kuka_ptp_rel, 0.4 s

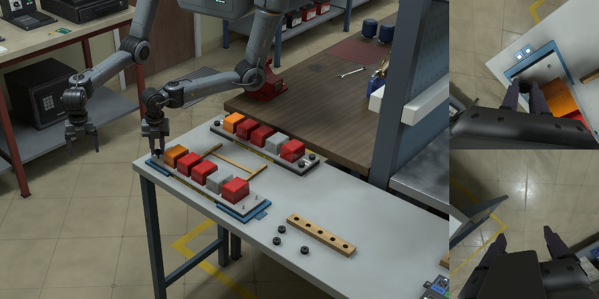R joints 21 3 3 67 -33 -87 -18, 541 -245 63, 0 0 -100, 73 -68 0, 80. L joints 7 -6 -37 82 10 -91 62, 401 -17 60, 0 0 -100, -57 82 0, 24. Torso joints 638. Base. Camera 1625 1054 1154, -70 -45 -56, -53 85 -1

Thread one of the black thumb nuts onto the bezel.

L: PTP_REL {A1 0.01, A2 -0.44, A3 0.36, A4 -2.52, A5 -0.10, A6 2.28, A7 -0.20}
L: GRIP(19.4)
